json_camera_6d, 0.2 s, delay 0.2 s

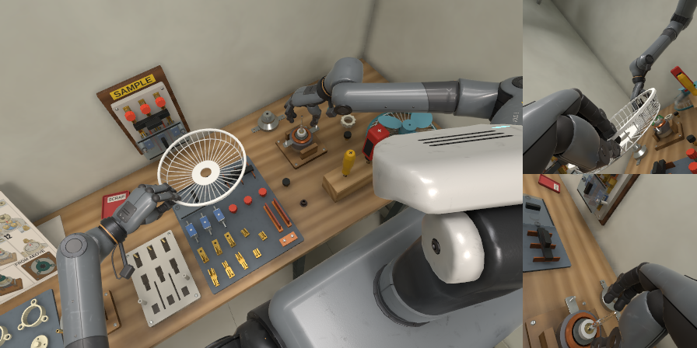R 126 -164 982, 9 49 86, -90 -33 28, 48, tips 17 16 123, 27 80 125, 6 80 125, -13 41 62. L -215 63 793, 50 -12 86, -40 84 35, 0, tips 17 -42 123, 24 -54 124, 6 -51 124, -14 -43 57. Base. Camera 928, -9 -49 -87
{"right": {"position": [0.126, -0.164, 0.982], "rotation": [-0.421, 0.806, -0.415, -0.902, -0.326, 0.282], "gripper": 0.048, "thumb": [0.017, 0.016, 0.123], "index": [0.027, 0.080, 0.125], "middle": [0.006, 0.080, 0.125], "ring": [-0.013, 0.041, 0.062]}, "left": {"position": [-0.215, 0.063, 0.793], "rotation": [0.768, 0.522, -0.370, -0.404, 0.844, 0.352], "gripper": 0.000, "thumb": [0.017, -0.042, 0.123], "index": [0.024, -0.054, 0.124], "middle": [0.006, -0.051, 0.124], "ring": [-0.014, -0.043, 0.057]}, "base": [0.000, 0.000, 0.000]}

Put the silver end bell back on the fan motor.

{"right": {"position": [0.121, -0.190, 0.949], "rotation": [-0.421, 0.806, -0.416, -0.902, -0.325, 0.283], "gripper": 0.052, "thumb": [0.017, 0.013, 0.123], "index": [0.027, 0.081, 0.125], "middle": [0.006, 0.081, 0.125], "ring": [-0.013, 0.041, 0.066]}, "left": {"position": [-0.215, 0.063, 0.793], "rotation": [0.768, 0.522, -0.370, -0.402, 0.844, 0.355], "gripper": 0.001, "thumb": [0.027, -0.088, 0.091], "index": [0.021, -0.022, 0.102], "middle": [0.007, -0.024, 0.104], "ring": [-0.014, -0.043, 0.057]}, "base": [0.000, 0.000, 0.000]}
